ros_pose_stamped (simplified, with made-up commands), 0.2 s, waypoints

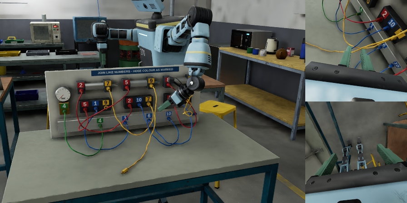R 346 -120 326, 0 0 -100, 0 -100 0, 110. L 172 554 207, 61 -46 -65, -59 -81 3, 26. Base. Camera 656 1836 671, -31 -90 -30, -95 32 1
right_pose: {position: {x: 0.3456, y: -0.1200, z: 0.3263}, orientation: {x: -1.000, y: -0.001, z: 0.000, w: 0.000}}
right_gripper: {position: 0.1100}
left_pose: {position: {x: 0.1720, y: 0.5538, z: 0.2068}, orientation: {x: 0.865, y: -0.275, z: 0.396, w: 0.141}}
left_gripper: {position: 0.0258}
base: {forward: 0.0000, left: 0.0000, turn_left: 0.000}

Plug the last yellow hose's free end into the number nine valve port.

right_pose: {position: {x: 0.3456, y: -0.1199, z: 0.3263}, orientation: {x: -1.000, y: -0.001, z: 0.000, w: 0.000}}
left_pose: {position: {x: 0.1745, y: 0.5743, z: 0.1918}, orientation: {x: 0.885, y: -0.204, z: 0.406, w: 0.104}}
